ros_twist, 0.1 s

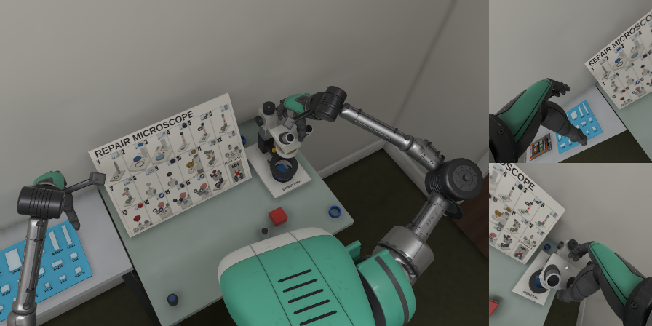R 532 -301 269, 0 -1 -100, 100 3 0, 74, tips 15 2 124, 23 91 125, 6 91 126, -10 40 66, -22 39 60. L 540 296 341, 0 0 -100, -100 0 0, 96, tips 15 12 123, 21 -106 124, 4 -106 125, -13 -107 122, -28 -104 102. Base. Camera -44 184 1229, 47 -27 -84, -48 -88 2

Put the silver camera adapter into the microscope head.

right_twist: {linear: {x: -0.044, y: 0.039, z: 0.082}, angular: {x: 0.00, y: 0.01, z: 0.27}}
right_gripper: {position: 0.062}
right_thumb: {thumb_x: 0.000, thumb_y: -0.085, thumb_z: 0.000}
right_index: {index_x: 0.000, index_y: 0.018, index_z: 0.000}
right_middle: {middle_x: 0.000, middle_y: 0.018, middle_z: 0.010}
right_ring: {ring_x: 0.001, ring_y: -0.002, ring_z: 0.012}
right_little: {little_x: 0.000, little_y: 0.000, little_z: 0.010}
left_twist: {linear: {x: 0.000, y: 0.000, z: 0.000}, angular: {x: 0.00, y: 0.00, z: 0.00}}
left_gripper: {position: 0.096}
left_thumb: {thumb_x: 0.000, thumb_y: 0.000, thumb_z: 0.000}
left_index: {index_x: 0.000, index_y: 0.000, index_z: 0.000}
left_middle: {middle_x: 0.000, middle_y: 0.000, middle_z: 0.000}
left_ring: {ring_x: 0.000, ring_y: 0.000, ring_z: 0.000}
left_little: {little_x: 0.000, little_y: 0.000, little_z: 0.000}
cmd_vel: {linear: {x: 0.000, y: 0.000}, angular: {z: 0.00}}
